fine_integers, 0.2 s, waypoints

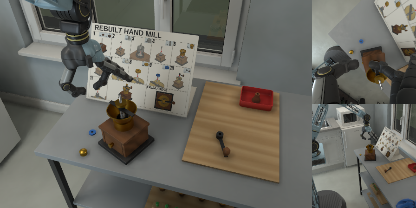R 698 108 205, -1 0 -100, 80 -60 -1, 24, tips 0 -25 158, 30 125 157, 0 22 160, -30 125 157. Base. Camera 107 -351 769, 70 28 -66, 35 -94 -3
69827,10827,20453,-28109,-13955,71,2382,0,-2480,15792,3034,12478,15685,0,2232,16024,-3034,12484,15671,0,0,0

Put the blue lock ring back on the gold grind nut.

69776,12450,14737,-25794,-17997,-15,2417,0,-2470,15804,3034,12498,15726,0,2219,16048,-3034,12493,15662,3,0,1
